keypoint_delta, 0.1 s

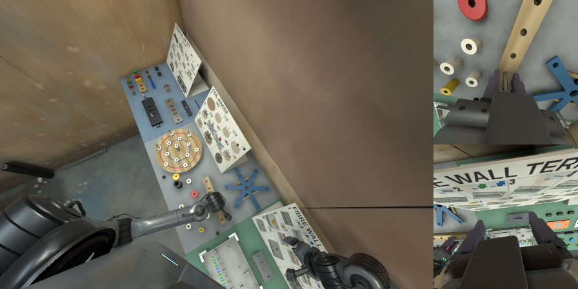R 314 742 -161, 0 100 0, 52 0 -86, 94. L -7 919 28, 0 100 1, 83 0 56, 28. Base. Head 29 68. Camera 969, 0 93 38, 100 0 0

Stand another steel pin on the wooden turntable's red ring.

L500500500477499484523499516 E499500
